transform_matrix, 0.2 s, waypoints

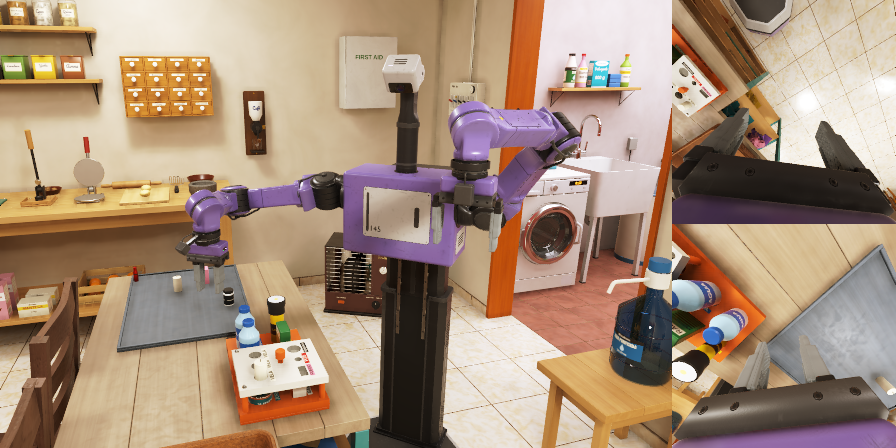R 495 -372 1004, 1 -1 -100, 18 -98 1, 43. L 520 273 1231, 0 0 -100, 0 100 0, 94. Base. Camera 1445 456 1534, -86 -42 -29, -44 90 0
right matrix: 0.983 0.182 0.006 0.495 0.182 -0.983 -0.005 -0.372 0.004 0.006 -1.000 1.004; gripper: 0.043
left matrix: -1.000 0.000 -0.002 0.520 0.000 1.000 0.000 0.273 0.002 0.000 -1.000 1.231; gripper: 0.094
base: 0.000 0.000 0.000

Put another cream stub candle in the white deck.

right matrix: 0.984 0.180 0.005 0.458 0.180 -0.984 -0.003 -0.429 0.004 0.004 -1.000 1.004
left matrix: -1.000 0.000 -0.001 0.520 0.000 1.000 0.001 0.274 0.001 0.001 -1.000 1.231
base: 0.000 0.000 0.001
